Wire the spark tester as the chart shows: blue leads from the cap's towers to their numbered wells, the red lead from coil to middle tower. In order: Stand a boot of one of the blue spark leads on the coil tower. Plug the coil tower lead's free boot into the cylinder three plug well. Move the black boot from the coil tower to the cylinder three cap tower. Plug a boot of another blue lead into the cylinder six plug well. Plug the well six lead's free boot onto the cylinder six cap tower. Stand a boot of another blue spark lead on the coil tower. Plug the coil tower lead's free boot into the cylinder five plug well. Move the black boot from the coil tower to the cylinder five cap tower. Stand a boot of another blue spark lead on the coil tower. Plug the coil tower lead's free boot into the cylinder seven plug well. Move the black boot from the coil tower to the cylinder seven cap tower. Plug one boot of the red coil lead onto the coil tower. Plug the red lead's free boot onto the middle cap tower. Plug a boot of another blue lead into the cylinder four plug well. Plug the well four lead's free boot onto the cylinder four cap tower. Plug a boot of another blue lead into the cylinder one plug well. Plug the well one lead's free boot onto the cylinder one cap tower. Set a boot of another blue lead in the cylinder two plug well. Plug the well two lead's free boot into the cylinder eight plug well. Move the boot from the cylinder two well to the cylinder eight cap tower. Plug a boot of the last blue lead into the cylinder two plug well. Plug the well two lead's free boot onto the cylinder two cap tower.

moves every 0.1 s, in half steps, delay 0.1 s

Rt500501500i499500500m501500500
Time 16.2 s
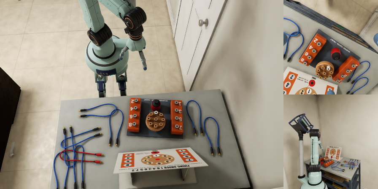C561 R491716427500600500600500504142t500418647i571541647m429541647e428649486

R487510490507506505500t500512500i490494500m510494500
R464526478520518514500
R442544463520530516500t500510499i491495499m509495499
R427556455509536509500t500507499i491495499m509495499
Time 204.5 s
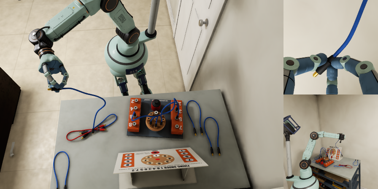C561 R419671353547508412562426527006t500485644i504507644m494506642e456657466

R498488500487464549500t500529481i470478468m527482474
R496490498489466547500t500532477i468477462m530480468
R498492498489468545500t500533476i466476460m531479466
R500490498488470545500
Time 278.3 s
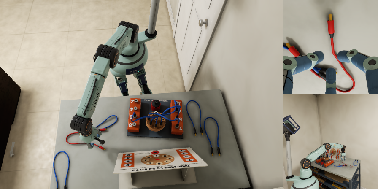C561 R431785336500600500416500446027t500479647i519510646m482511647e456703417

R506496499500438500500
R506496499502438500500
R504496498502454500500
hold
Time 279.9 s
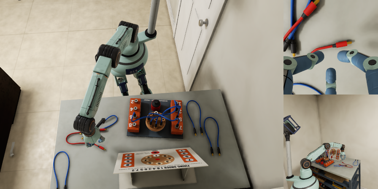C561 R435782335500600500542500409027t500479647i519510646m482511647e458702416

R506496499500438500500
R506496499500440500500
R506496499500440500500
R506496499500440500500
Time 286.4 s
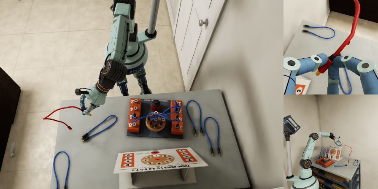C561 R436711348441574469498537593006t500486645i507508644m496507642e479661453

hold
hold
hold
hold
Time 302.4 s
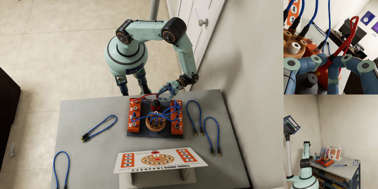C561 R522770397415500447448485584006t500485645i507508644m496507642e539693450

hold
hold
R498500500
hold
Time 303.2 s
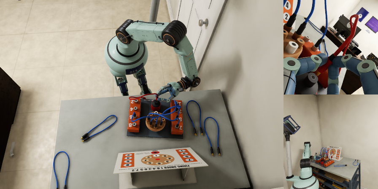C561 R522771397412499452452485587006t500485645i507508644m496507642e540696449

R496512500
R498508500
R498508500
R500508500
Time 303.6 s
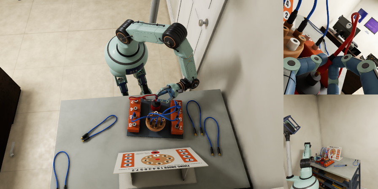C561 R521774397412497452453484587006t500485645i507508644m496507642e541699447

R500508500
hold
hold
Rt500527483i472480473m523481477
Rt500526484i474481475m521482479
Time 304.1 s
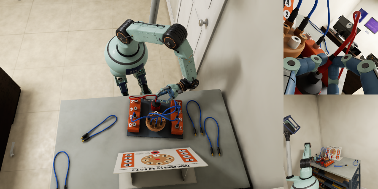C561 R521775397412497452453484587006t500485645i507508644m496507642e541700447

R500502500i474481476
R500506500
R500510502t500527482i472480473m523481477
R500512502t500531479i469478468m526480472
R500512500t500533476i466477463m529478467
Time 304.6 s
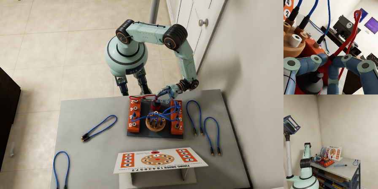C561 R521776397413497452453484587006t500485645i507508644m496507642e542701447

R500514500t500535474i465476460m530477464
R500516500
R500516500
R500518500
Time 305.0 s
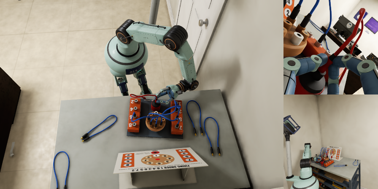C561 R521778397413497452453485587006t500486645i507508644m497508642e542702446

hold
hold
hold
hold
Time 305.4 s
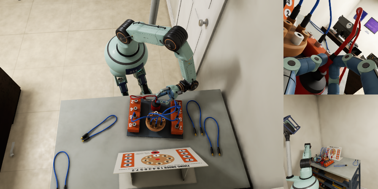C561 R521778397413496452453485587007t500486645i508508644m498508642e543703446

hold
R500508502
R500502502t500527482i470480472m524482475
Rt500510495i488492493m509493493
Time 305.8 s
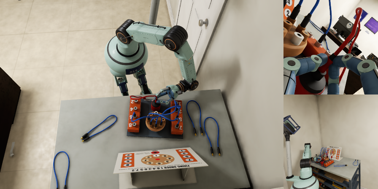C561 R521778397413497452452485587006t500486645i508508644m498508642e542703446

Rt500499500i501500500m500501500
Rt500497500i503501500m498502500
Rt500496500i504502500m496503500
Rt500493500i507502500m489503502
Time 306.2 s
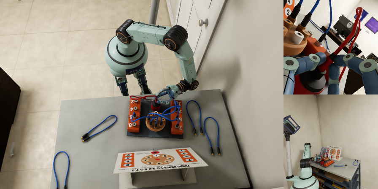C561 R522778397413497452453484587012t500482646i510510645m496509642e542702446

R498500500t500493501i509502502m488502504
Rt500497501m489501504
Rt500500501m493501502
hold
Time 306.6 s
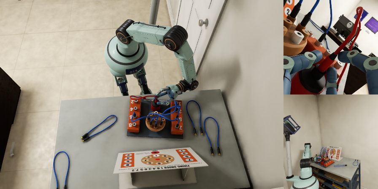C561 R521778397413497452453484587027t500476646i518511646m485511646e542702446

R502500502m498500500
R515498510
R530496517
R540494522496500496500
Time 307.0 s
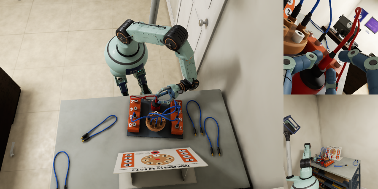C561 R523778398413497452453484587030t500477647i520512647m481511646e543702447

R542492526491500489500
R528492523482500478500m499500501
R512492517471500467500t500498500i502501500m498501501
R497492512466502458500m498501500
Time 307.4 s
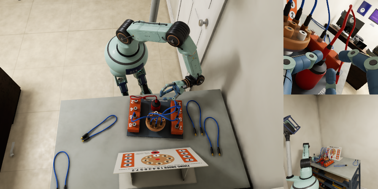C561 R531776403413503451451499587030t500477647i520512647m480511647e545701452

R489492509462504454500
R487492509461506452500
R487492507461508452500
R487492507463512452500
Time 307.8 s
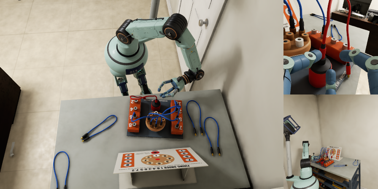C561 R529775405415519451461540583034t500475647i521513647m479512646e541691455

R485492509463514452500
R485492509462516454500
R487492507464518454500
R487492507467520452500
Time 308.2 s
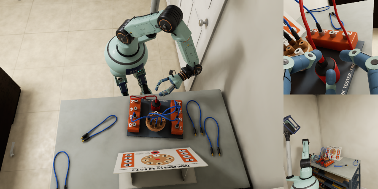C561 R526774407420535452489571569034t500475647i521513647m479512646e534681458

R487494509466522454500
R485494509466524454500
R487492507470524457500
R492494503482516474500
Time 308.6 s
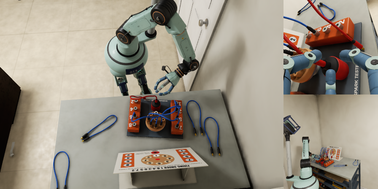C561 R523773409427550454527584547034t500475647i521513647m479512646e525672461

R498498502495506491500
hold
R500500500500500500500
hold
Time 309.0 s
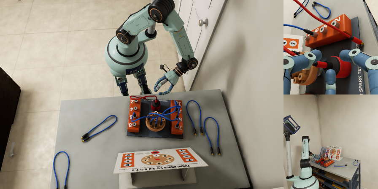C561 R522772409428553455536584542034t500475647i521513647m479512646e522669462

R498500500498502498500
R496498504488512481500
R489494505475524463500
R485492507472532457500
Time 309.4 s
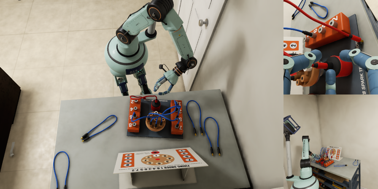C561 R522772410431557455546582533034t500475647i521513647m479512646e520668463

R485494509474534457500
R487492509474536455500
R485492507474536455500
R485494507476538457500
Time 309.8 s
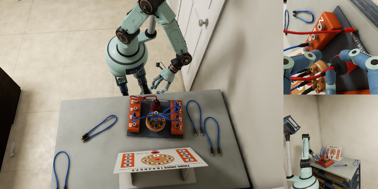C561 R519771411440568459573568506034t500475647i521513647m479512646e511661467

R485496507480540460500
R483496506482542460500
R481498506482542460500
R481498508484544460500
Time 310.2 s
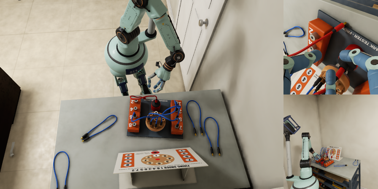C561 R515770413453580464587537467034t500475647i521513647m479512646e501656471

R481498508486546460500
R481500506488546463500
R481500506490548463500
R481500506492548463500
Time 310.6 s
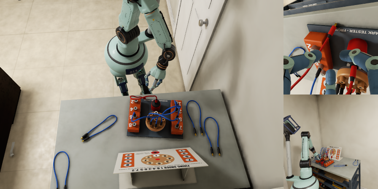C561 R512771415466589469576506435034t500475647i521513647m479512646e492653477

R481500506494548463500
R481500506495550465500
R481500506497550466500
R481502506499550468500
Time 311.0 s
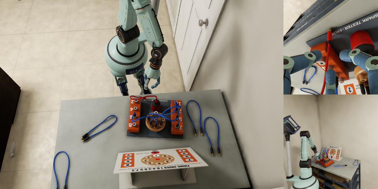C561 R508771416481595475545486412034t500475647i521513647m479512646e486650482

R481502506501552468500
R481500504505552468500
R481500506507552469500
R481502506507554471500
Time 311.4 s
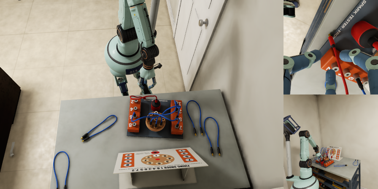C561 R504771418496598481504481402034t500475647i521513647m479512646e482650486

R481502506509552473500
R483500504510544477500
R487500505508534481500
R494500503505520490500
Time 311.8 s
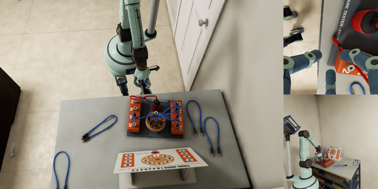C561 R501771419510599487466491406034t500475647i521513647m479512646e482649488

hold
hold
R505520488508512505500t500501500
R510538479515524510500
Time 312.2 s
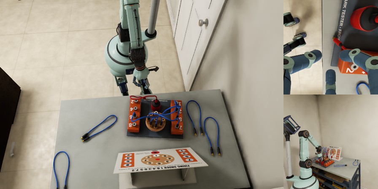C561 R501772419511599488459493409034t500475647i521513647m479512646e482649488

R517552468519532514500
R517558466521536516500
R511560469517532516500
R503556474511524511500
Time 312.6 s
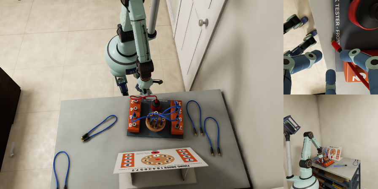C561 R504783413499600502439501421034t500476647i521513647m479512646e488654469

R496550483505514507500
R491544489
R492532495500500500500
R494522499
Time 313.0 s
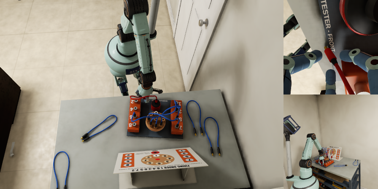C561 R503794410494600506432501427034t500476647i521513647m479512646e492661455

R498512500
R500504500
hold
hold
R500504500t500504498i495497498m504498498
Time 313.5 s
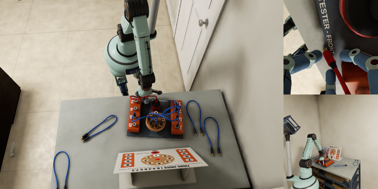C561 R502796410495600506432501427034t500476647i521513647m479512646e492662453

R502506498t500514494i483489491m517490492
Rt500510500i492495500m508495500
R500502500i496498502m504498502
Rt500507496i489494494m511494494
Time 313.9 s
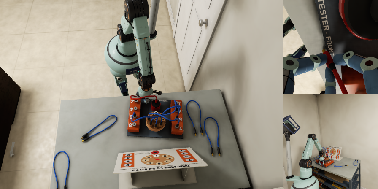C561 R502797409495600506432501427013t500485645i512507644m487507644e493663452

Rt500520485i472484474m528484475
Rt500528476i464479460m536479460
Rt500527479i466482465m534482465
Rm533482467
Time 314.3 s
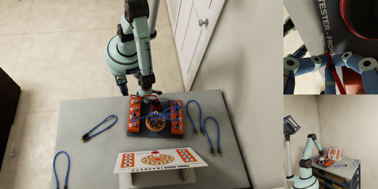C561 R502797410495600506432501427008t500487642i510505642m490505642e493663452

Rt500526482i467482467m533482468
Rt500525482
hold
R500496498
R500482498498502502500
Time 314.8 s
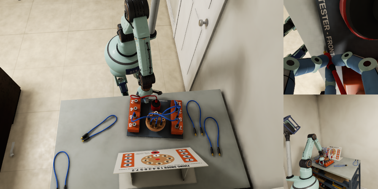C561 R502797410495600506432501427007t500488642i510505642m490505642e493663452

R504462500496502502500
R514438505494504503500
R525422509491506505500
R547420509489508507500
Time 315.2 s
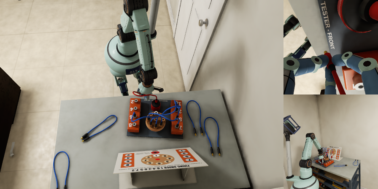C561 R504787410493600503430497428007t500488642i510505642m490505642e491659459

R570426507489508507500
R585440498489508507500
R592452487489508505500i466482466m533482467
R592464469489508505500
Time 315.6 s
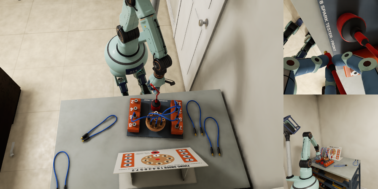C561 R520772410487599494426487434007t500488642i510505642m490505642e492654470

R579476450489508505500
R554484425489508505500
R526486416487506505500
R508492444492504503500
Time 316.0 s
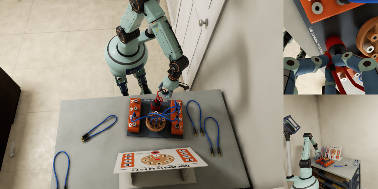C561 R534767400483598488424480439007t500488642i510505642m490505642e500658464

hold
R498500498
hold
hold
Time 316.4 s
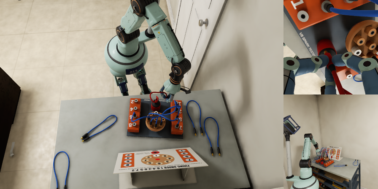C561 R535766393481597485423476441007t500488642i510505642m490505642e502660461

hold
hold
hold
R492496479498500502500
R484494456494502501500
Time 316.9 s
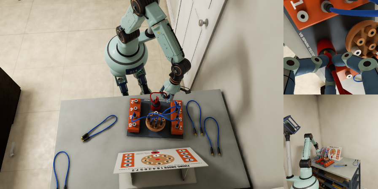C561 R534766392481597485423476441007t500488642i510505642m490505642e502660461

R478494442492504503500
R474494433492506503500
R468496437494506503500
R466500442494504503500t500524483i466483465m534483467
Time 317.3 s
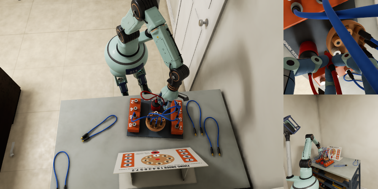C561 R529764379479596481421472445007t500488642i510505642m490505642e502663456

R465504452494502503500t500528480i466481466m535481466
R462504458494502501500
R467504465496502502500
R475504471496502502500
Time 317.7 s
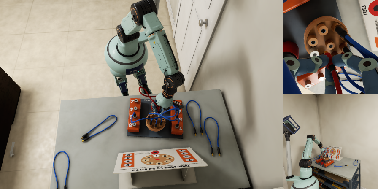C561 R522765369477595478421468448007t500488642i510505642m490505642e501666451

R485502484
R494500495
hold
hold
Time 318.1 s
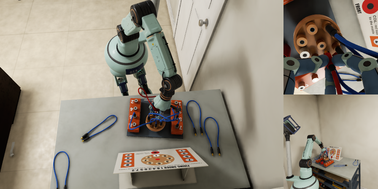C561 R519765366476594476421467449007t500488642i510505642m490505642e500666450

R498502500
R500508500504500500500
R502516498508500501500
R504524498510500501500
R504526498508500501500
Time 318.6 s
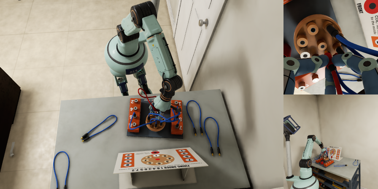C561 R519766366476594477421467448007t500488642i510505642m490505642e501668448

R498522500
R496512500
R494508501
R494508499
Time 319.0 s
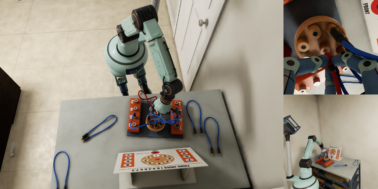C561 R519771365475595481421469447007t500488642i510505642m490505642e502670446

R496508500
R500508500
R500508500
R498508498502500500500
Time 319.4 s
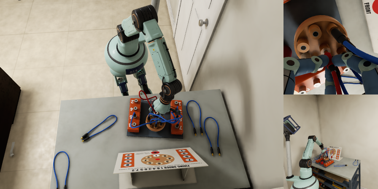C561 R519772366475595481421469447007t500488642i509505642m489505642e502670446

R498508498
hold
hold
hold
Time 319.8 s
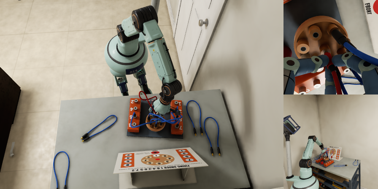C561 R519773365476595481421469447007t500488642i509505642m489505642e502670445

R498508500
R500512500
R500514500
R498514500
R498514500
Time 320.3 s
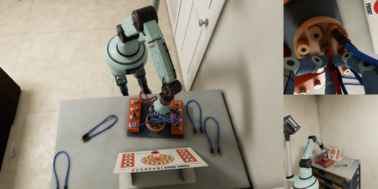C561 R519773366476595481421469447007t500488642i509506642m489506642e502670445

hold
hold
R498506500
R500502500
Rt500519488i474485479m526485479
